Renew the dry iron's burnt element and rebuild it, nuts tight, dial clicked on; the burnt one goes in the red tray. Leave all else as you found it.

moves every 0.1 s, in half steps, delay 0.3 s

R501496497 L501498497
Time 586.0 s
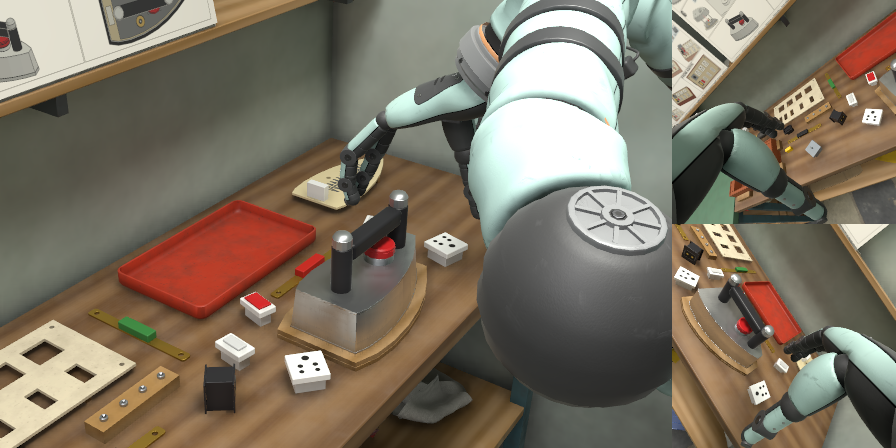C529 R559612498500600500404500530081t513490603i518589604m503590605e639611507 L519585410500600500596500470081t513510603i518411604m503410605e529555331

hold
L500500500504500500500
L497506502511500495500e501514487
L490512504517500494500e503518482
L483514506525502494500e505526473
L476516508530504495500e507534462
L472514508537506498500e511538458
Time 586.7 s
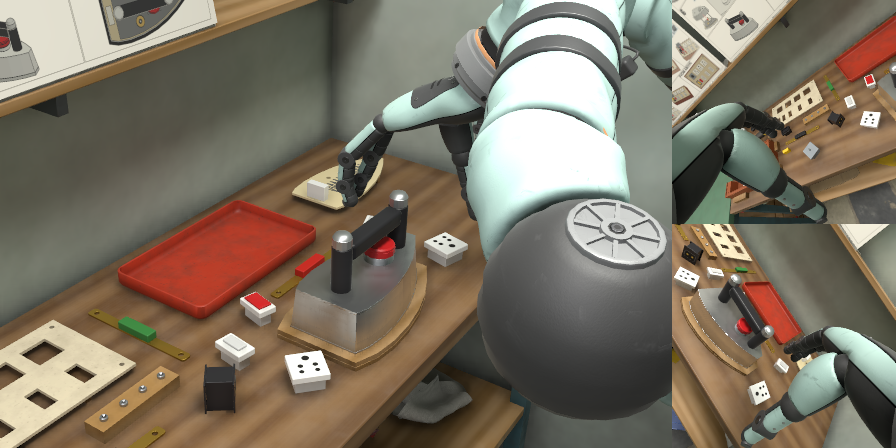C529 R559612498500600500404500530081t513490603i518589604m503590605e639611507 L518586411502600505596499470081t513510603i518411604m503410605e529557328

L467510507542508502500e515542448
R503498498 L461506501544512510500e520544442
L457500496545516519500e525544439
L459492488545520526500e532546438
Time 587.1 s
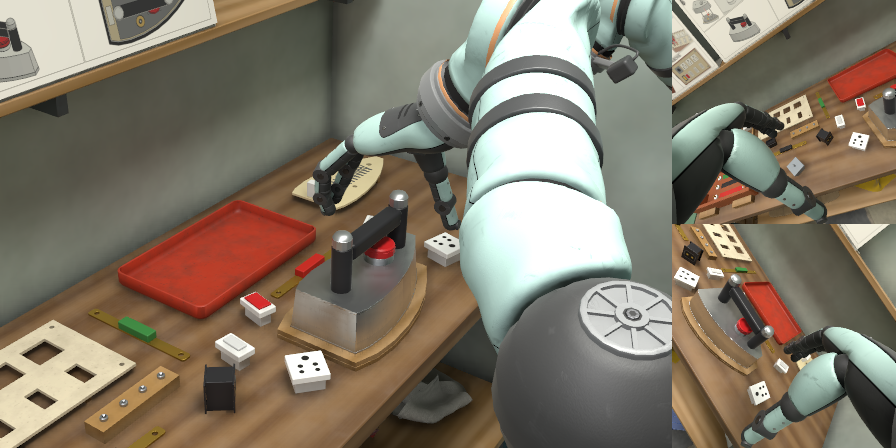C529 R559612498500600500404500530081t513490603i518589604m503590605e639611508 L512590415506596528594504467081t513510603i518411604m503410605e531565319

L467488478543522534500e537542434
L475488468538524542500e539536435
L490488461532528546500e543532437
R502496499 L504492455526530550500e545528441
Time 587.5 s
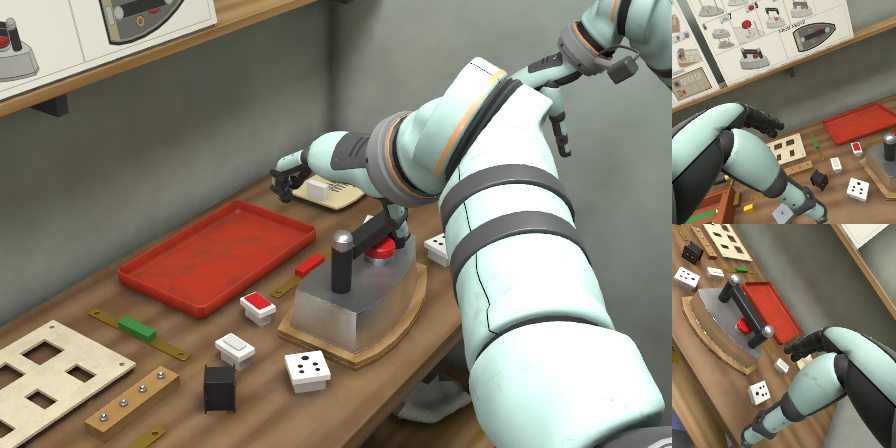C529 R559612498500600500404500530081t513490603i518589604m503590605e639611507 L503590414498582557587529461081t513510603i518411604m503410605e538573306

L520496452520532551500
L534504453514534548500
L543508452512534545500
L548512456508532540500
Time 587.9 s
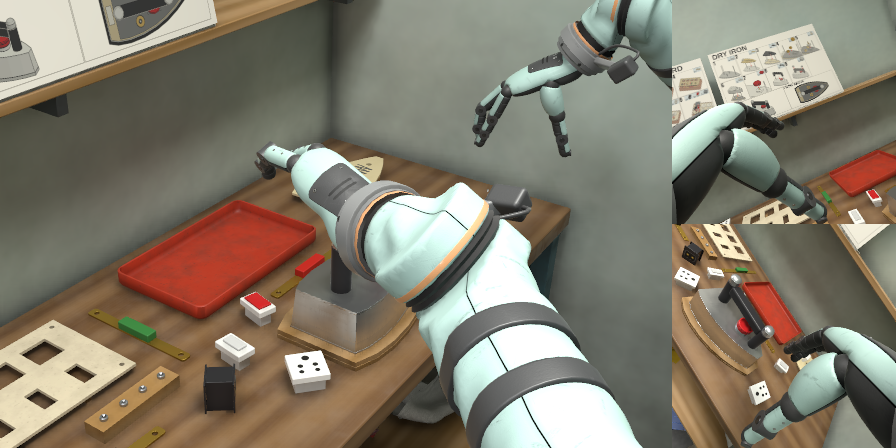C529 R559612498500600500404500530081t513490603i518589604m503590605e639611507 L501587406487565575561565455081t513510603i518411604m503410605e547578293

L548516460504530533500
L544516465503526527500e526502477
L538514471501522521500e520504483
L529510479500516514500
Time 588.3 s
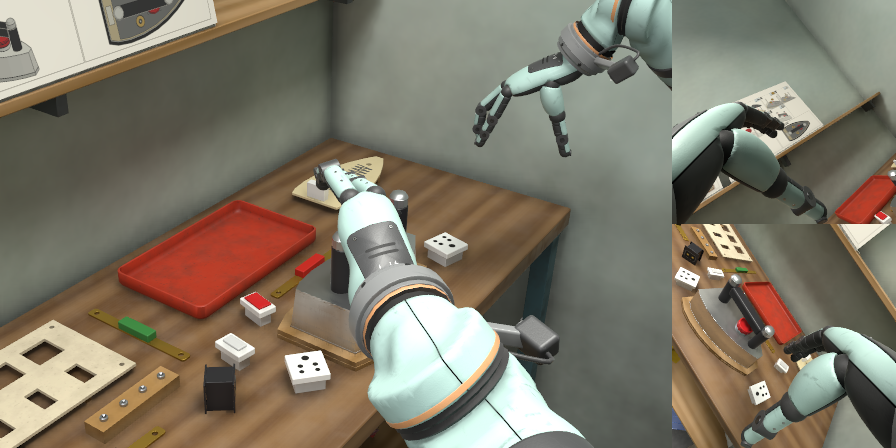C529 R559612498500600500404500530081t513490603i518589604m503590605e639611507 L510589397486555582526582449081t513510603i518411604m503410605e555579284

L517504489
L508500497501504502500
hold
hold
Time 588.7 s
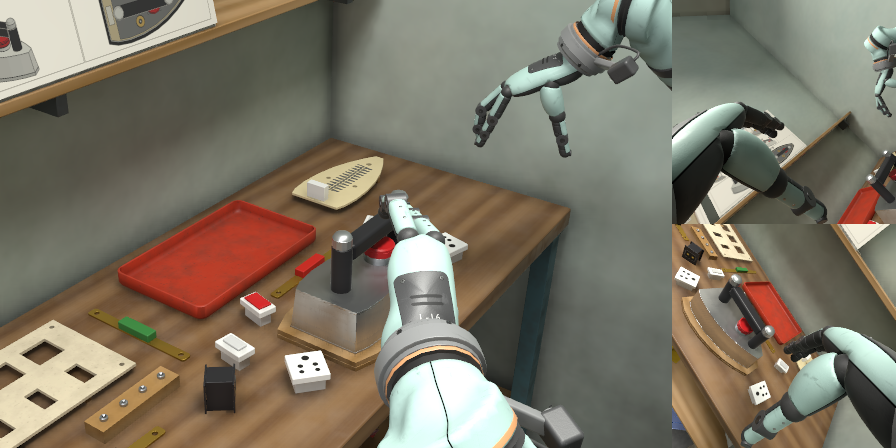C529 R559612498500600500404500530081t513490603i518589604m503590605e639611508 L516592391489553584507585447081t513510603i518411604m503410605e559580281

L503496498
hold
R499496498
R491494496500500504500e493498500
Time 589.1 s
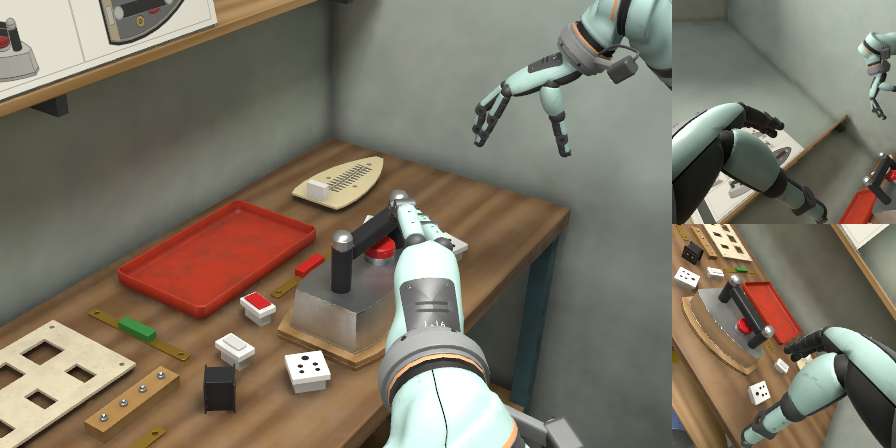C529 R559612498500600500404500530081t513490603i518589604m503590605e639611508 L517593391490553584506585448081t513510603i518411604m503410605e559580281

R479490492498500508500e489494502
R465486486497498514500e484490505
R454482484497498518500e478488507
R442476480498496523500e472484508
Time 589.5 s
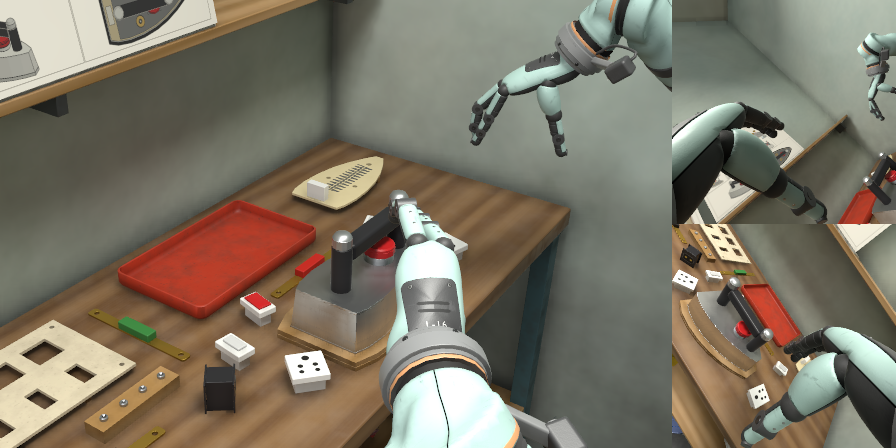C529 R556611497497600499405498530081t513490603i518589604m503590605e637610508 L517593391490553584506585448081t513510603i518411604m503410605e559580281

R431468477498494527500e469480510
R424462473500492533500e464476511
R416454468502490537500e463472512
R412444466505486542500e461468513
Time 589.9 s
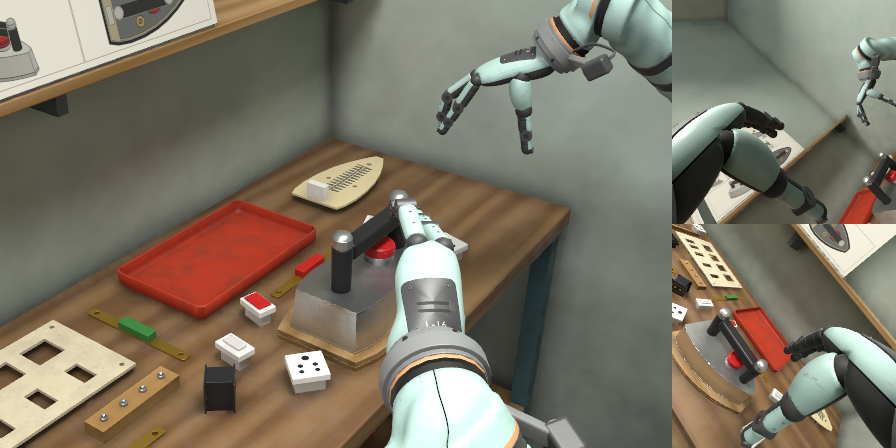C529 R543606493482598498405483527081t513490603i518589604m503590605e632606510 L517593391490553584506585448081t513510603i518411604m503410605e559580281

R412436461508482547500e461464513
R415430455511476552500e461460513
R420422449518470555500e461454513
R429422440522464554500e463450512
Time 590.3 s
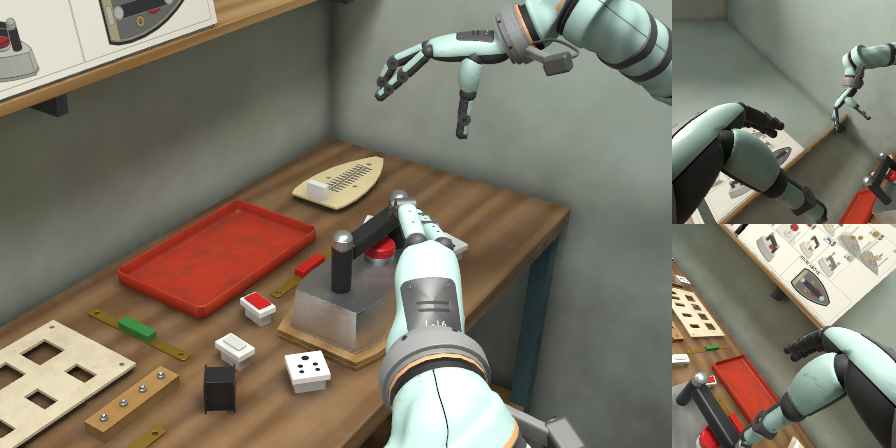C529 R522595486455589498412456517081t513489603i518589604m503590605e622599513 L517593391490553584506585448081t513510603i518411604m503410605e559580281

R443424432527456554500e464446511
R460432426533450552500e466442510
R479444421538444549500e470440509
R497460419543438542500e471438506
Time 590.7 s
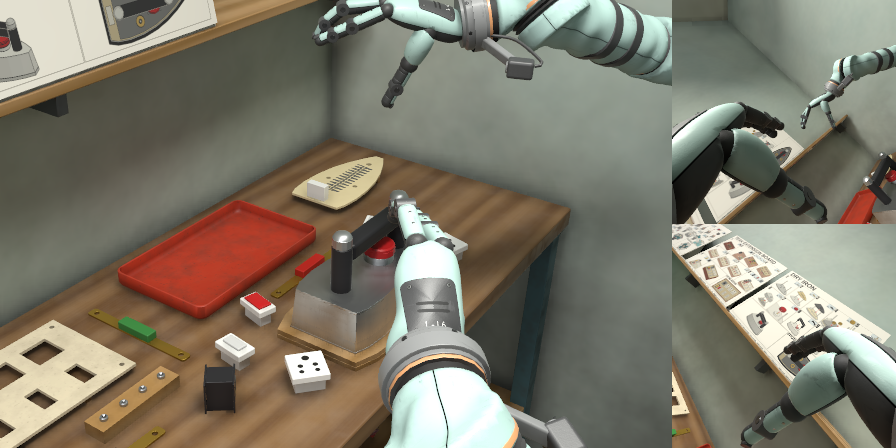C529 R505578473425566495435425486081t513489603i518589604m503590605e614587516 L517593391490553584506585448081t513510603i518411604m503410605e559580281

R515478422546434535500e474438504
R531496429548432527500e475436502
R544514439551430517500e476436499
R555526456552430507500e479436497
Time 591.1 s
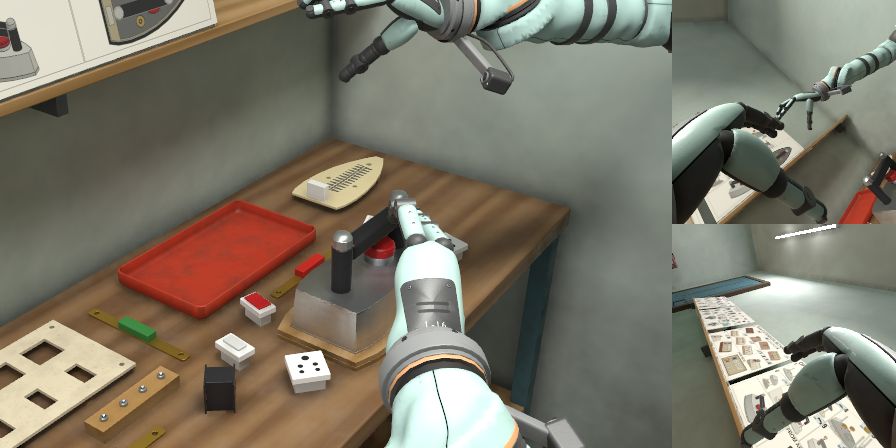C529 R502569455413544476477423441081t513489603i518589604m503590605e608574518 L517593391490553584506585448081t513510603i518411604m503410605e559580281

R561534476552432496500e476438492
R564540497553438486500e476440489
R566540518553444479500e481442488
R563534536552452474500e483444487
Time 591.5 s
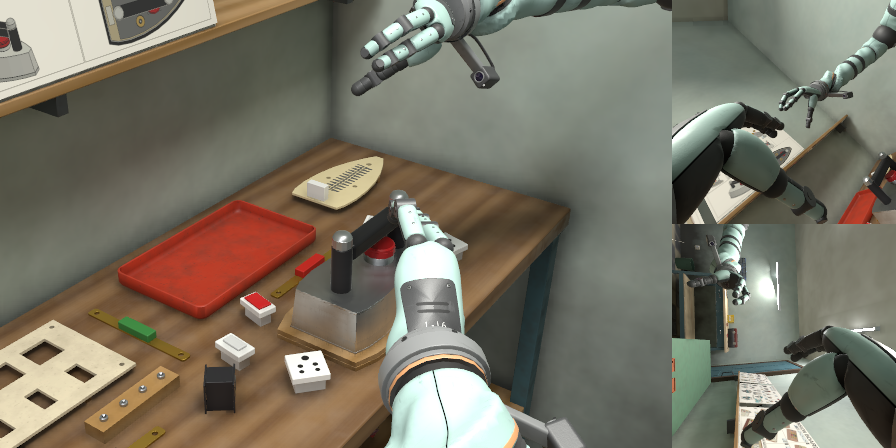C529 R513575445429552453520451415081t513489603i518589604m503590605e603561517 L517593391490553584506585448081t513510603i518411604m503410605e559580281

R559528553552462470500e484446486
R556518562550472466500e487454487
R552506567546480464500
R546498566542486466500
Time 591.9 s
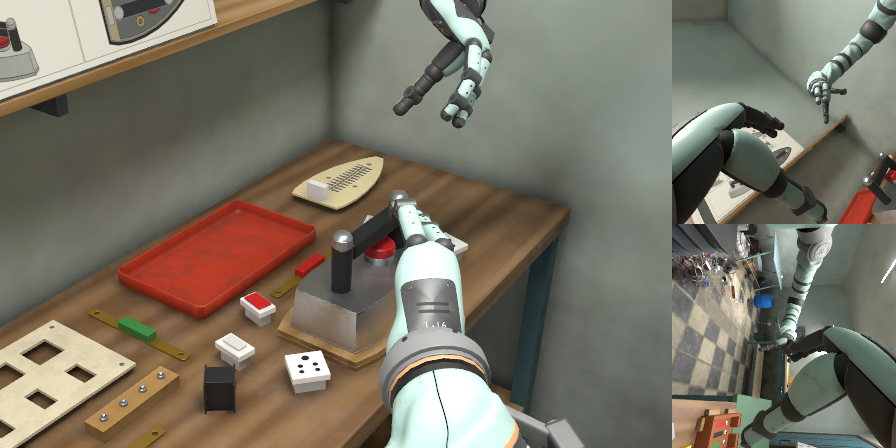C529 R527584452457580457545478414081t513489603i518589604m503590605e601549515 L517593391490553584506585448081t513510603i518411604m503410605e559580281

R541490562539492468500
R536484553533496470500
R530480545526500474500e495482492
R523482537522502479500
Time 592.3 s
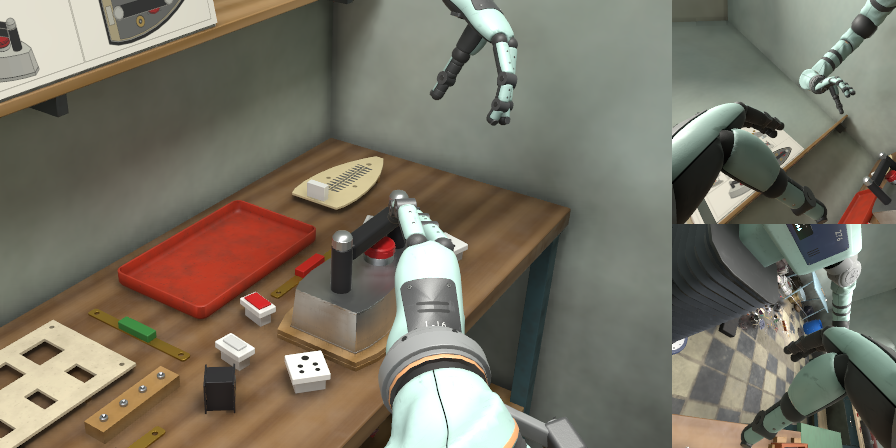C529 R538585467482597481551493414081t513489603i518589604m503590605e601540514 L517593391490553584506585448081t513510603i518411604m503410605e559580281

R520484528518502484500
R515488516512502490500
R509492506
R504496502
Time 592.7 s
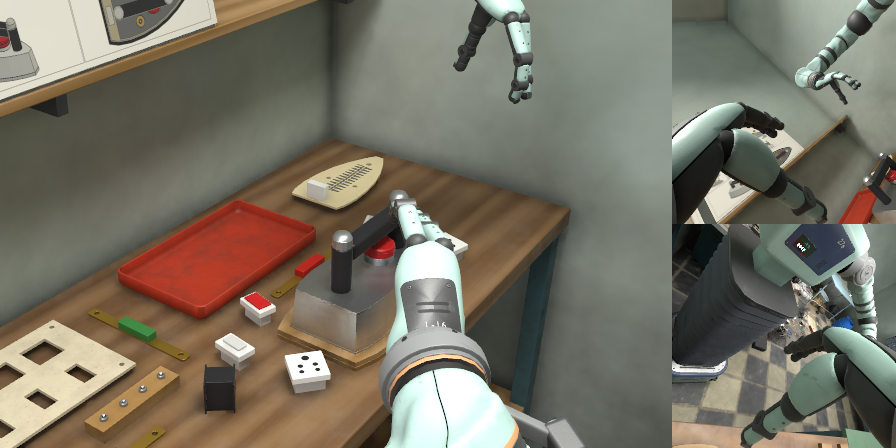C529 R544582476498600497550499413081t513489603i518589604m503590605e601536512 L517593391490553584506585448081t513510603i518411604m503410605e559580281

hold
hold
hold
hold
R504496500
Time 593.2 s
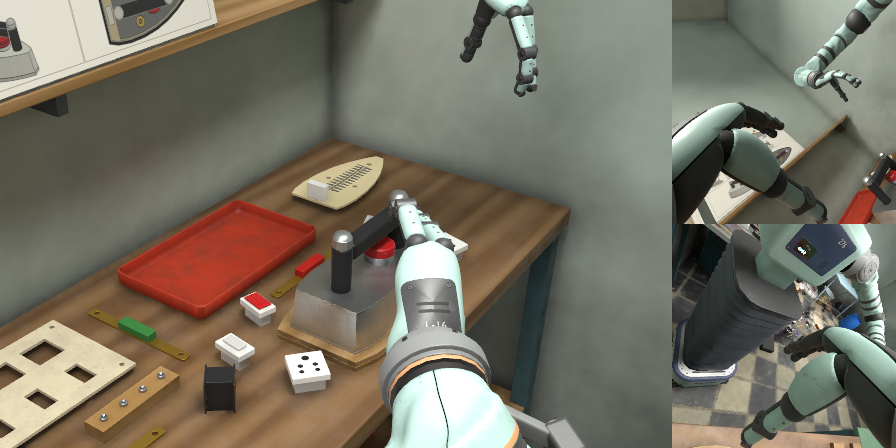C529 R544581477500600500549500413081t513489603i518589604m503590605e601535512 L517593391490553584506585448081t513510603i518411604m503410605e559580281

R506494498
hold
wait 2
B504503496
B513510487
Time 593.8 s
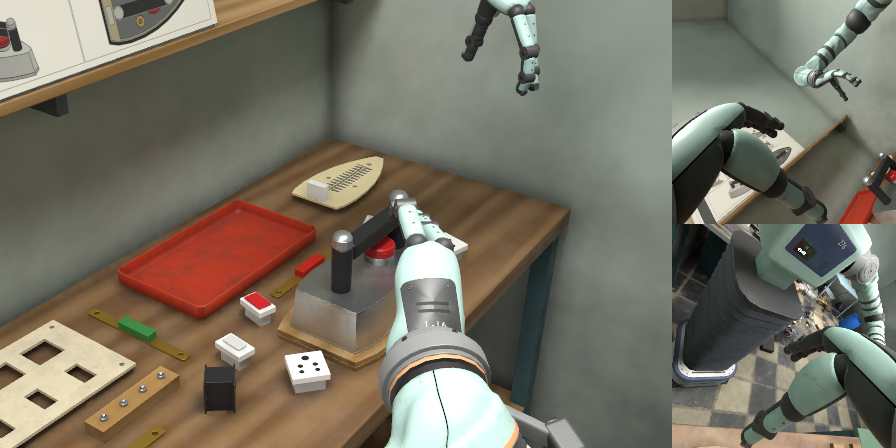C529 R545581477500600500549500413081t513489603i518589604m503590605e601535512 L517593391490553584506585448081t513510603i518411604m503410605e559580281

B524518476
R490500495501500497500 B534524467
B542529459
B548533454
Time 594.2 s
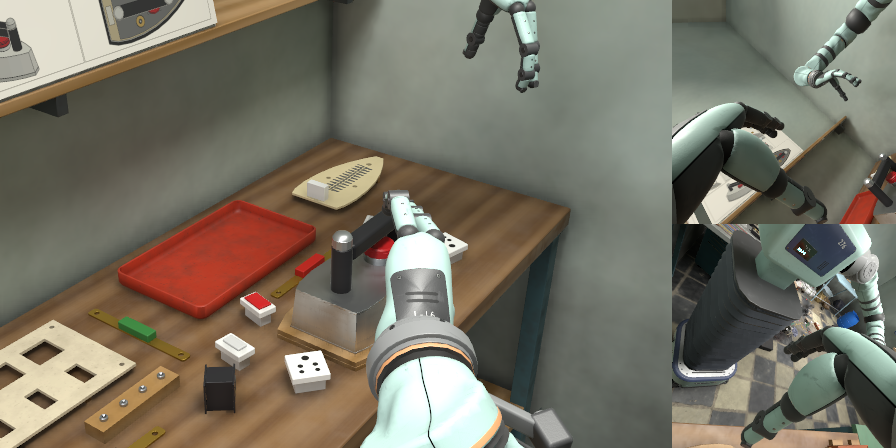C529 R544580479499600500546500411081t513489603i518589604m503590605e599535511 L513592394493553585503585447081t513510603i518411604m503410605e548580282

B551535452
R503498501 B550535452
B546532454
B541528460
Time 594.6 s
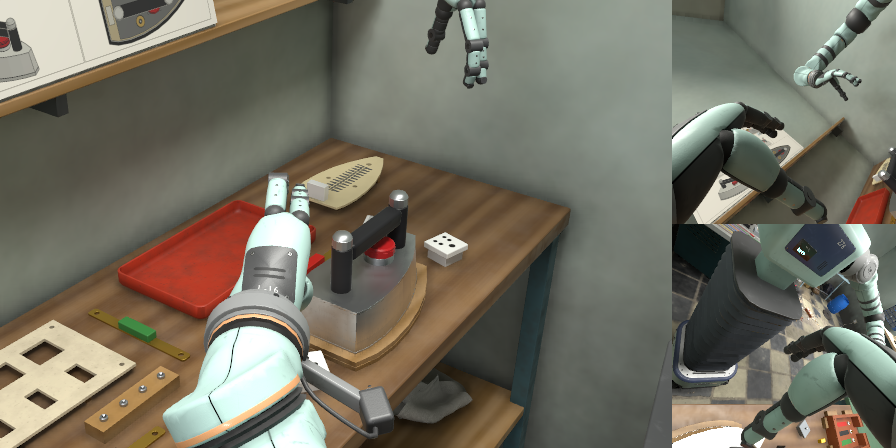C529 R530581483500600500533500406081t513489603i518589604m503590605e592535508 L488593403505553585497585447081t513510603i518411604m503410605e511580288

B533523468
B523517478
B512509488
hold
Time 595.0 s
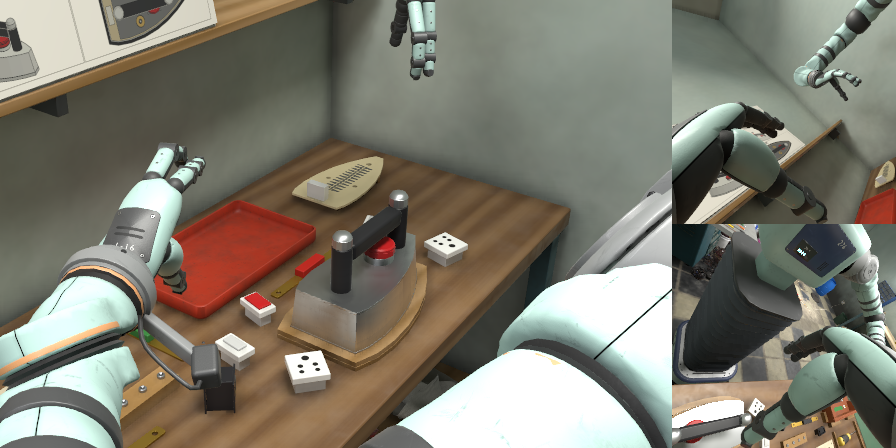C529 R521581489501600500522500402081t513489603i518589604m503590605e586535506 L469593414516553584491585448081t513510603i518411604m503410605e478580297

hold
hold
hold
hold
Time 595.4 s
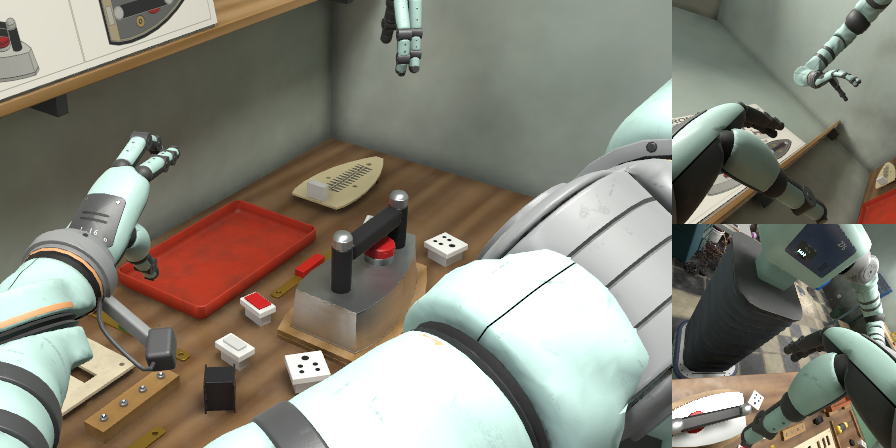C529 R521581490500600500519500402081t513489603i518589604m503590605e586535506 L467592416517553583489585448081t513510603i518411604m503410605e473580299

hold
hold
hold
L506496498
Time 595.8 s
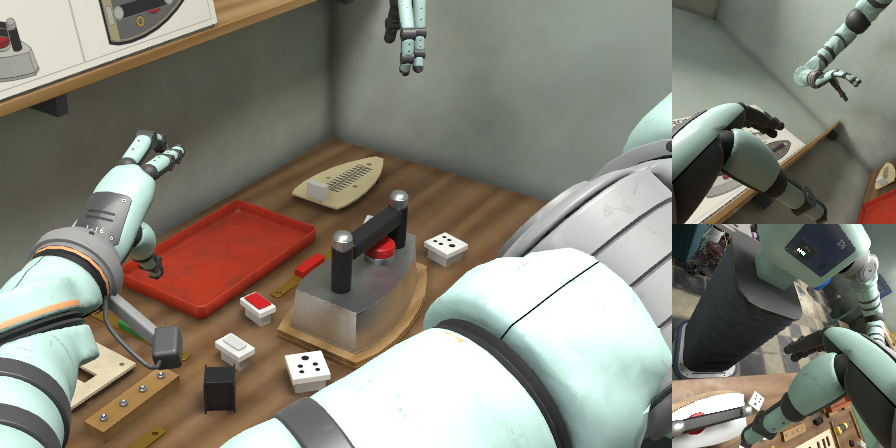C529 R520581490500600500519500402081t513489603i518589604m503590605e584535506 L467593417517553583490585448081t513510603i518411604m503410605e472580299

hold
R500504500 L500502500
R500516500e494526506 L500514500e497514502
R500530500e496546509 L500530500e494530502
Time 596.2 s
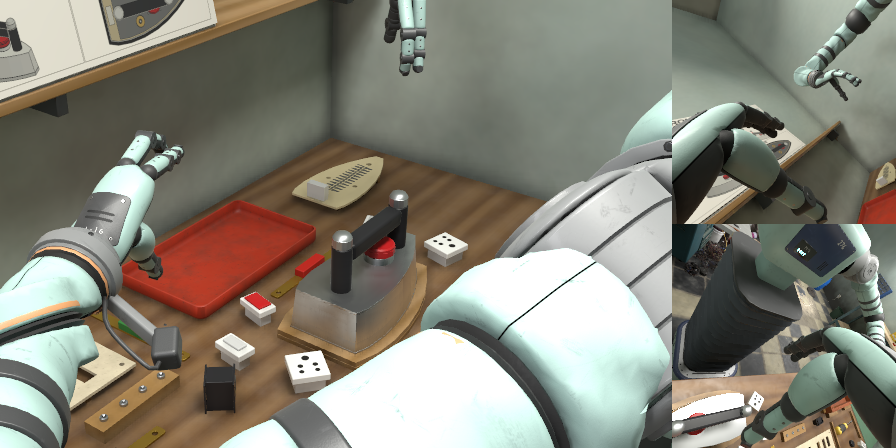C529 R521581490500600500519500402081t513489603i518589604m503590605e585535506 L467593417517553583489585448081t513510603i518411604m503410605e473580299

R500542500499500498500e496560512 L500542500e492542503
R501548502e496562512 L501548502499500498500e494546502
R503548501e499558513 L503546501e494544502
R503540498e497552511 L503540498e494542502
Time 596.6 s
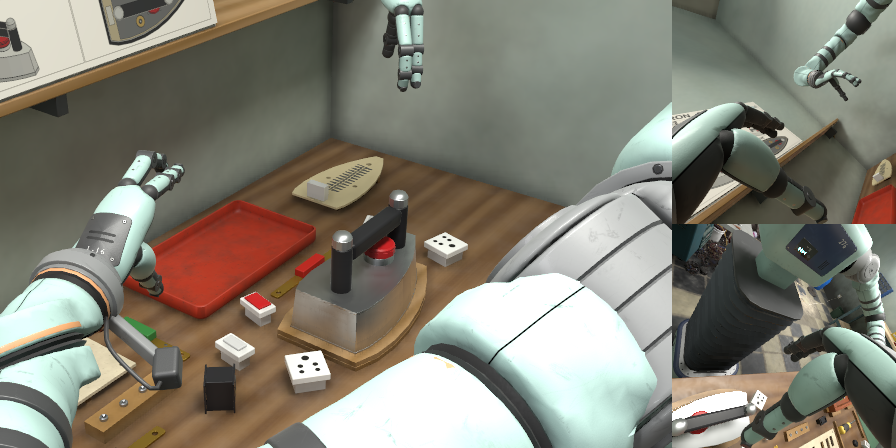C529 R520588490501600500519500402081t513489603i518589604m503590605e584544508 L467600417517553583490585448081t513510603i518411604m503410605e472586299

R502536496e497550511 L503536498e493540500
R503536498e495550510 L502534499e491540501
R502538499e496554512 L502538499e491542501
R502538499e496556512 L502538499e491544501
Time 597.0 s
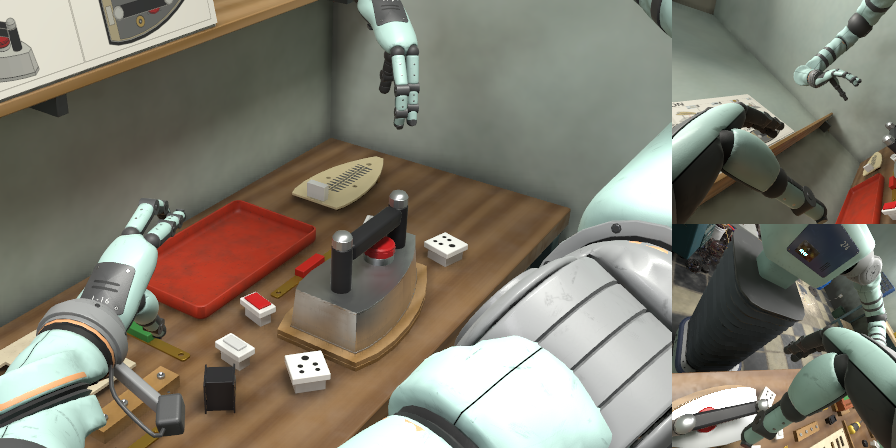C529 R520598490501600500519499402081t513489603i518589604m503590605e584556510 L467610417517553583490585448081t513510603i518411604m503410605e471595299

R502538499e497556514 L502538499e491544501
R503538498e497558514 L503538498e491544501
R506534498e497558514 L503532498e491542501
R505522497e496552512 L504520500501500502500e490534499
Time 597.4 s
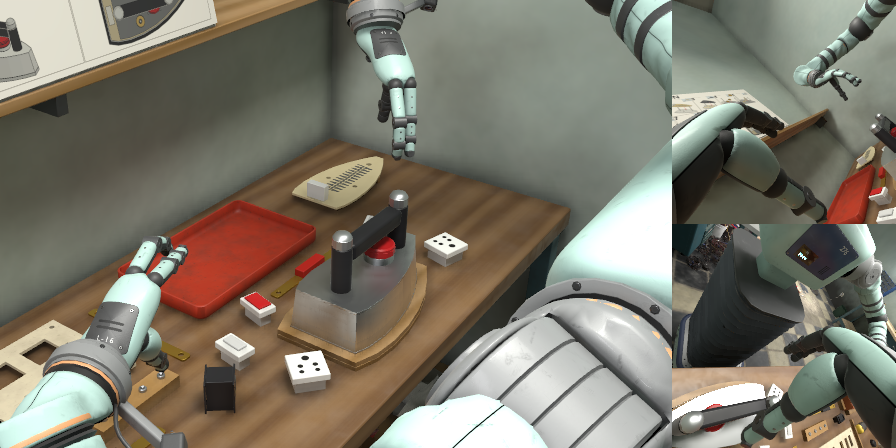C529 R520607490501600500520499402081t513489603i518589604m503590605e584567513 L467619417517553583490585448081t513510603i518411604m503410605e469604299

R503506498501500502500e495532508 L504506500e493516500
R503496498 L503496498
hold
hold
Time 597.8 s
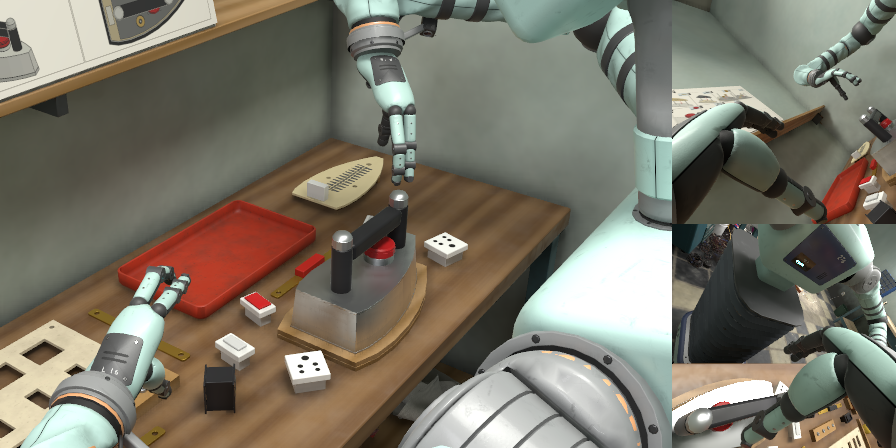C529 R520613490500600500520500402081t513489603i518589604m503590605e584578516 L467625417517553583490585448081t513510603i518411604m503410605e468611298

hold
hold
hold
Ri501500500
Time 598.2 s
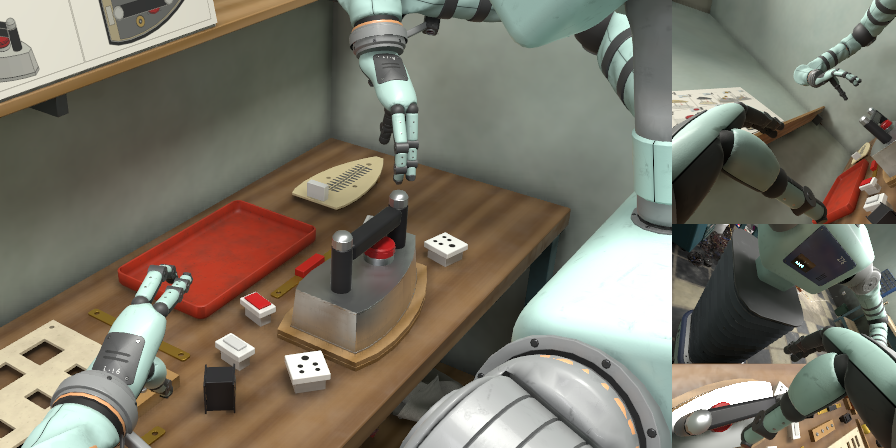C529 R521612490500600500520500402081t513489603i518589604m503590605e584577516 L467624416517553583490585448081t513510603i518411604m503410605e468611298

Ri502500500m501500500 L503498498
Rm502500500
hold
hold
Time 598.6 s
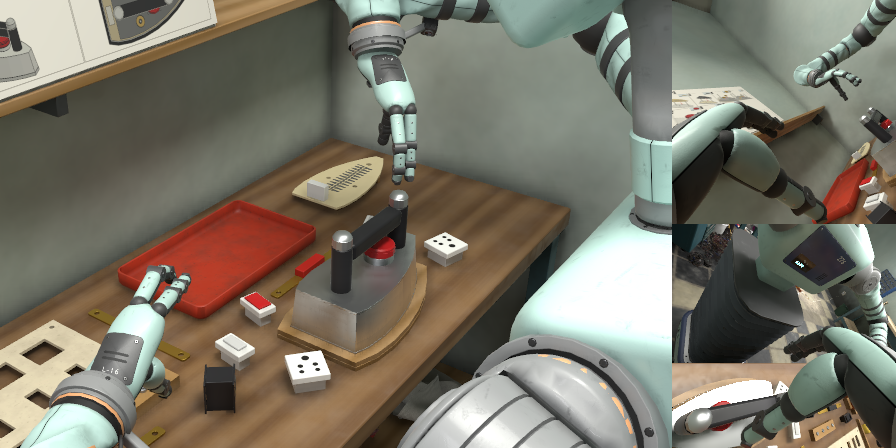C529 R520612490500600500520500402081t513490603i519589604m504590605e584577516 L467624417517553583490585448081t513510603i518411604m503410605e468611298

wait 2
R488508484500512500500t500501500i500497501m500499500
R469520465500528500500t500506501i500491501m500493500
R451532448500542500500t500511501i500486501m500488500
R440542439498550501500t500515501i500488500m500488500
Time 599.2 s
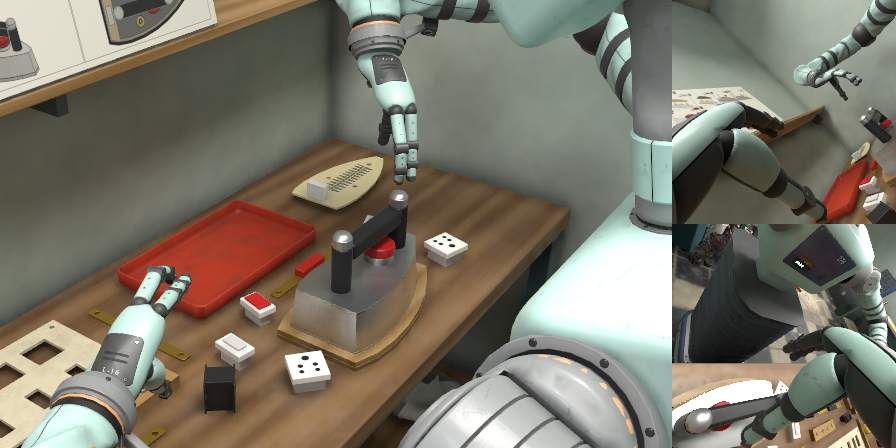C529 R520613489500600500518500402081t513490603i520589604m505590605e584578516 L467624417517553583490585448081t513510603i518411604m503410605e468611298

R452544450498542501500t500513500i500489500m500488500
R473538468498528501500t500512500i500489500m500488500
R489522483t500512500i500488500m500488500
R498506494499504503500t500512500i500490500m500488500
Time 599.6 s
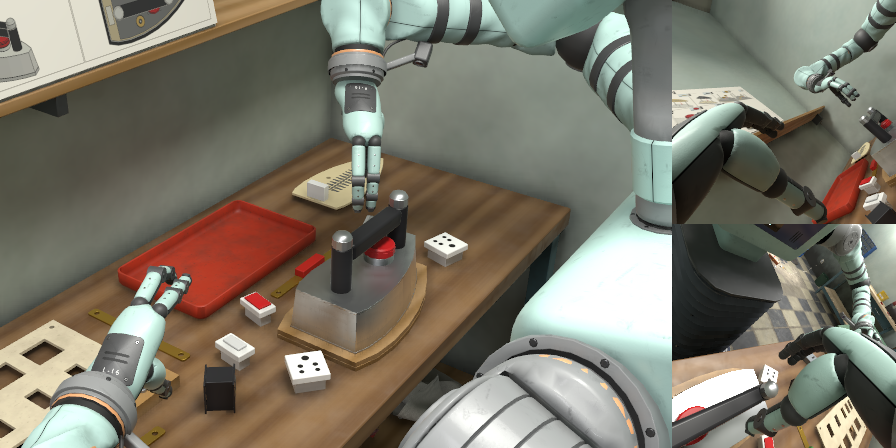C529 R509621478501600500488500401062t513502605i520575605m505578605e579585516 L467624417517553583490585448081t513510603i518411604m503410605e468611298

Rt500506500i500499500m500498500
Rt501520495i499492498m500491497
Rt500501500i500498500m500497500
Rt501509498i500493499m500493499
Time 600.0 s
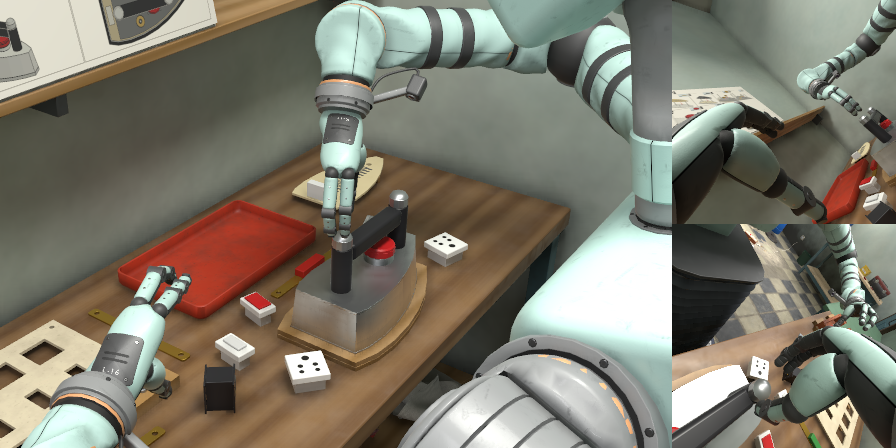C529 R506625475500600500479500402035t513515605i520562606m505564605e578588516 L467624417517553583490585448081t513510603i518411604m503410605e468611298

R501498502t502520493i499487497m499488497
Rt500496501i501501500m500501501
Rt499491502
R502498499
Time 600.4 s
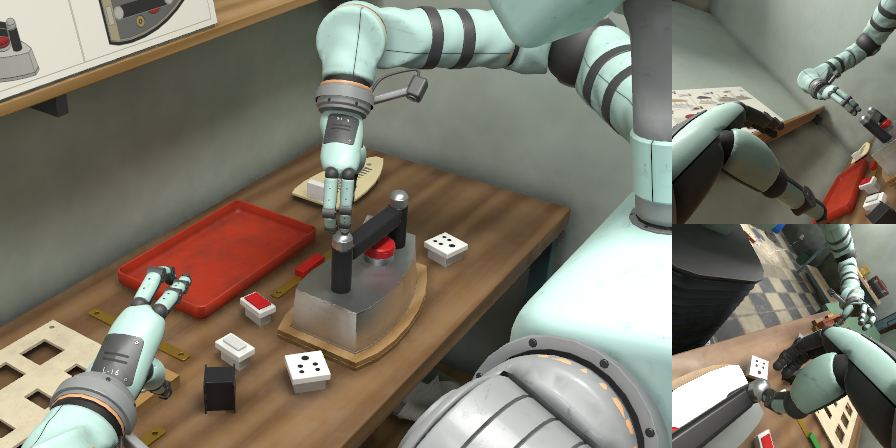C529 R506625476500600499479499402022t513524603i519558605m505559604e578588516 L467624417517553583490585448081t513510603i518411604m503410605e468611298

hold
hold
R503512498
R503524498
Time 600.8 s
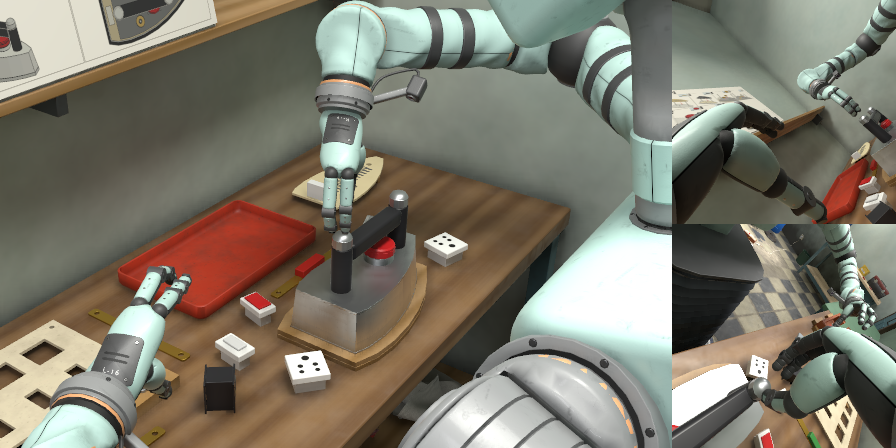C529 R506625476500600499479499402027t513521604i520559605m505560605e578588516 L467624417517553583490585448081t513510603i518411604m503410605e468611298

R503524498
R502520499
R502510499
hold
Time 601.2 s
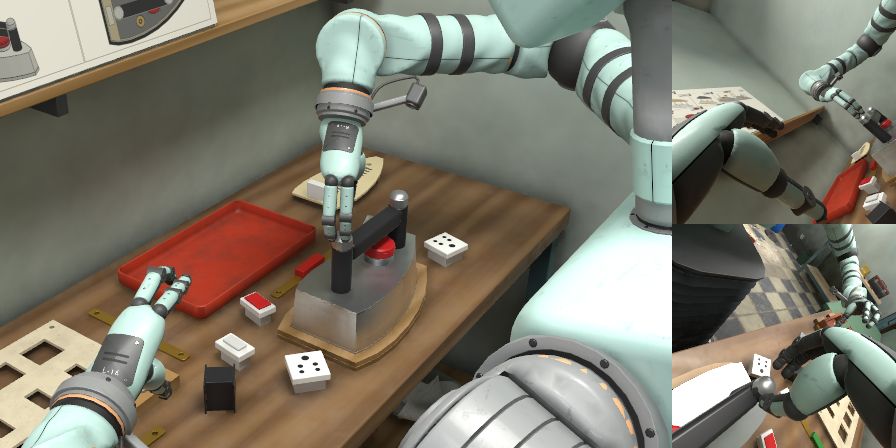C529 R506629476500600499479499402029t513519604i520560605m505560606e578590516 L467624417517553583490585448081t513510603i518411604m503410605e468611298

hold
hold
R503498501503498501500t500503500i500498500m500497500
R503498501503494501500t500505500i500496500m500494500
R503496498500492500500
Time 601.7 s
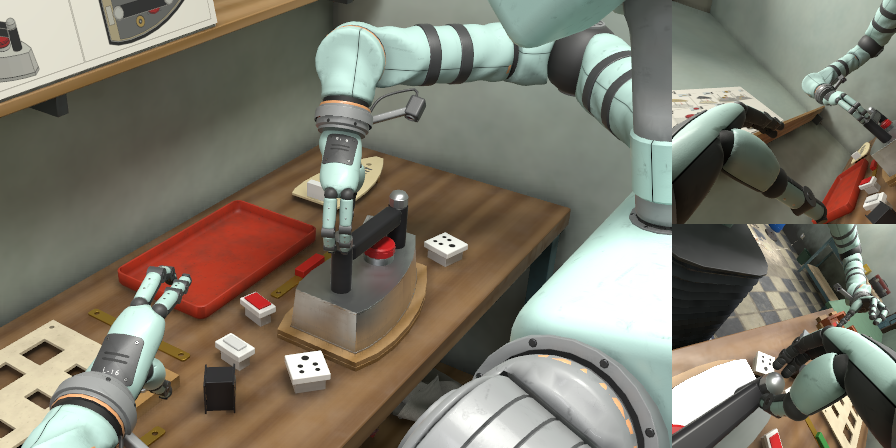C529 R506631475500600499479500402029t513519604i520560605m505560606e578590516 L467624417517553583490585448081t513510603i518411604m503410605e468611298

R502496499500486500500t500504500i500496500m500494499
R502498499500472500500t500499500i500496500
R502498499500456500500i500496500m500499500
R502498499500426500500t500504499i499500500m500498499
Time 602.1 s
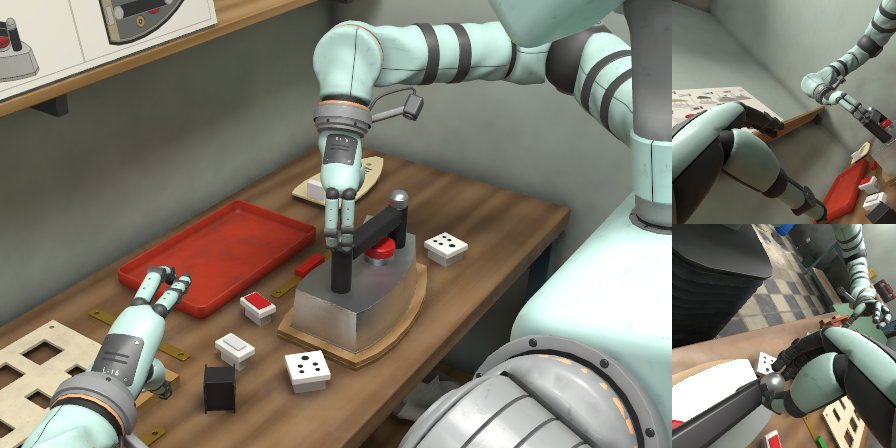C529 R506631476500600500486500401020t513523604i520556605m505555606e577590516 L467624417517553583490585448081t513510603i518411604m503410605e468611298

R502498499500400500500t501512497i499497499m500495498
R502496499502388499500t501518495i499494498m500492497
R502496499503386501500t501518494i499492497m500492496
R503496498503386501500i499491497m499491497
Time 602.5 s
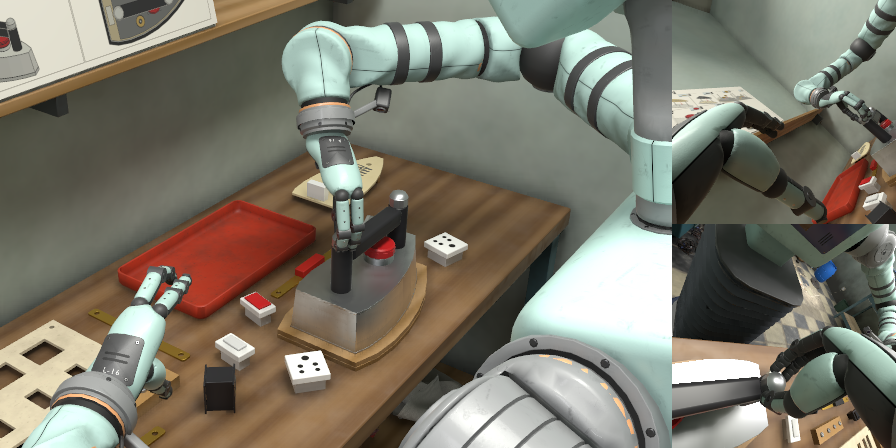C529 R506632476500600500538500408018t513523604i520554605m505554605e565587512 L467624417517553583490585448081t513510603i518411604m503410605e468611298

R503494498502386499500t501516495i498490497
R503494498502386499500
R503496498503384501500m500492497
R503496501503384501500
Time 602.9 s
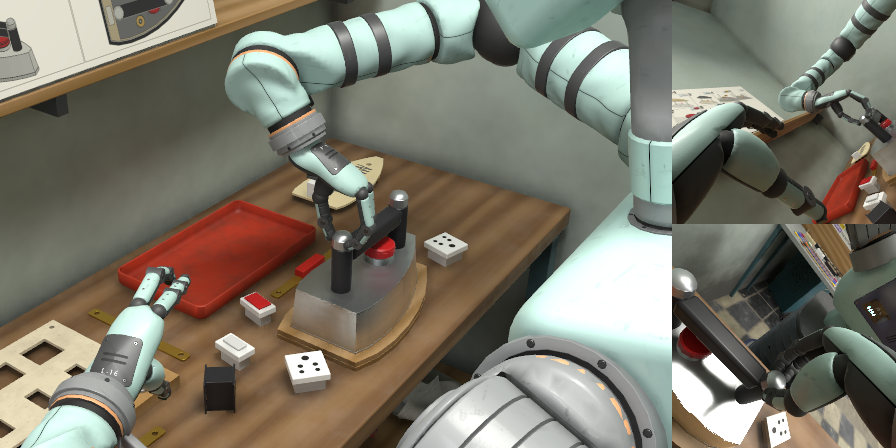C529 R506631475500600500595500469016t513525604i520554605m505552605e550574502 L467624417517553583490585448081t513510603i518411604m503410605e468611298

R503494501502386499500
R503496501502386499500
R503496501500384500500
R503496501500384500500t499517495
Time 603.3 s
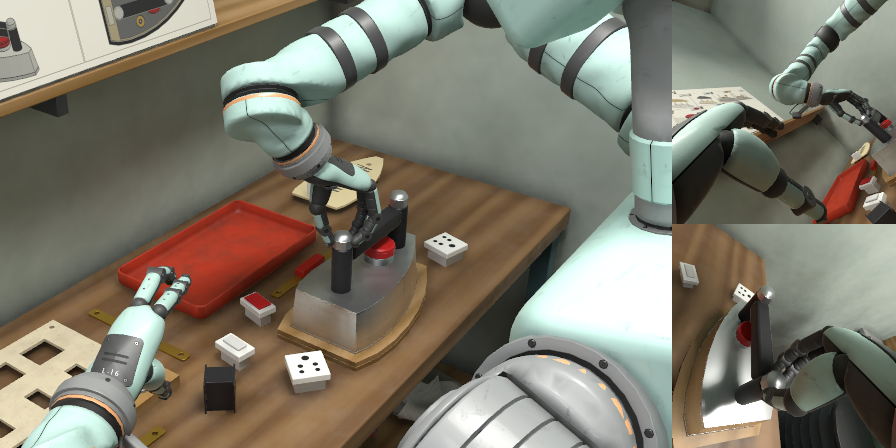C529 R506631475500600500585500552016t514525604i519554605m505552605e546561494 L467624416517553583490585448081t513510603i518411604m503410605e468611298

R501496502500386500500
R500496500500388500500
R502496499498388501500
R503496501498388501500
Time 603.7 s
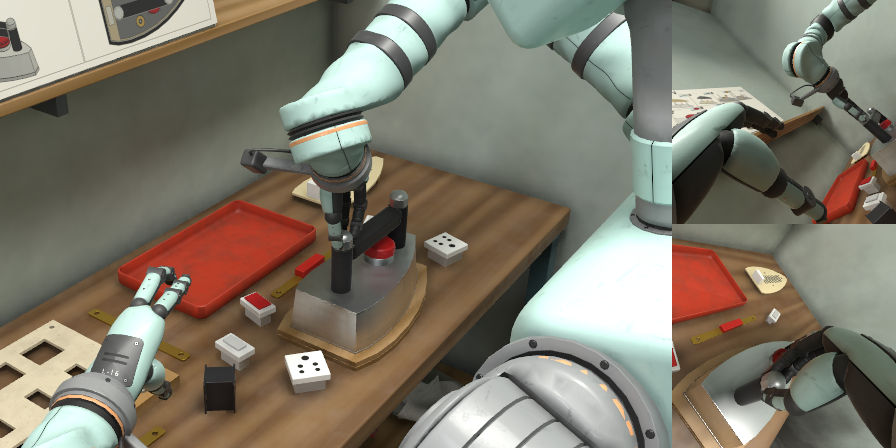C529 R506631476500600501514499599016t512525604i519554605m505552605e552553494 L467624416517553583490585448081t513510603i518411604m503410605e468611298

R503496501500388500500
R502496499500386500500
R502496499497386499500
R504496500497388499500
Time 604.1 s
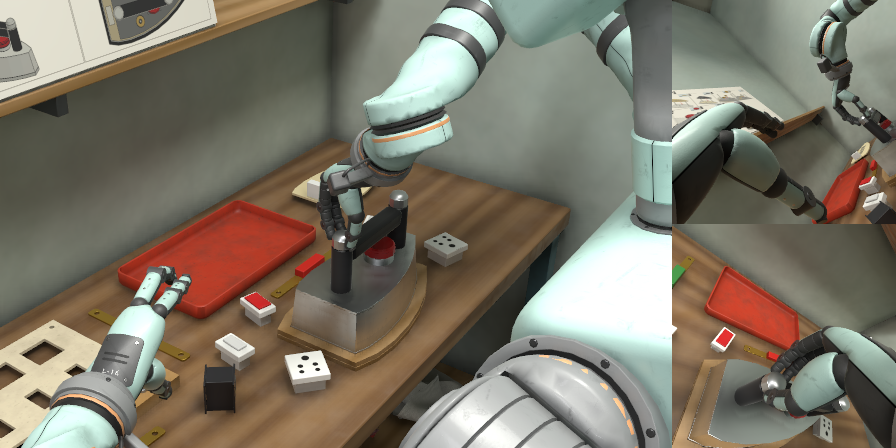C529 R506631476500600501434500575016t511525604i519553605m505553605e570552503 L467624417517553583490585448081t513510603i518411604m503410605e468611298

R504496500498396501500
R502496499498436501500
R500496500498478501500
Rt503517494i499492497m500491496
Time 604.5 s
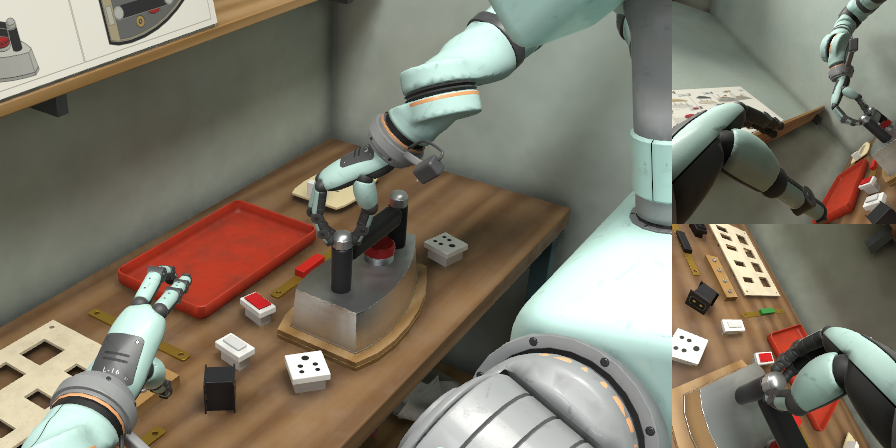C529 R506631476501600501400501500015t511525604i519554605m505553605e588558510 L467624417517553583490585448081t513510603i518411604m503410605e468611298

hold
hold
hold
R502494499500516500500t501509498i500496499m500496499
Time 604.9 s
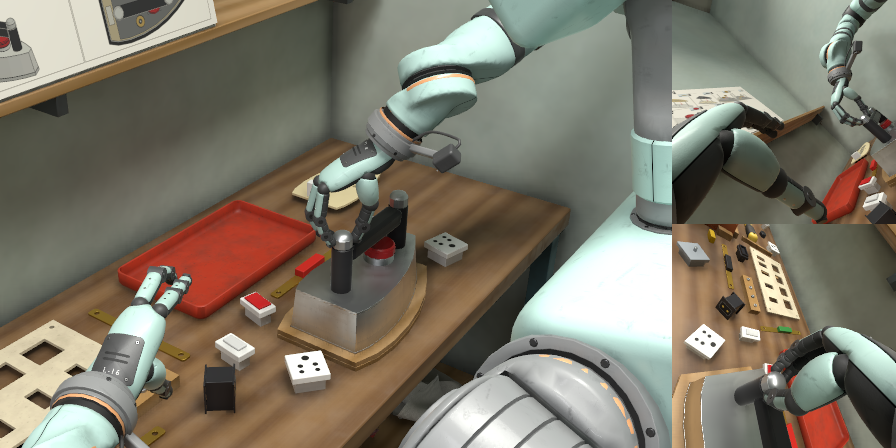C529 R506631476500600501401500490016t512525604i520553605m505553605e590559510 L467624417517553583490585448081t513510603i518411604m503410605e468611298

R502492499500536500500t499500500i500500501m500500501
R501488497500566500500t500499500i500501500m500501500
R501486497500594500500t500499500i499502500m500501500e442472482
R502488499501606502500t501498500m500502499
R502494499501608502500t501498500i500503500m500502499
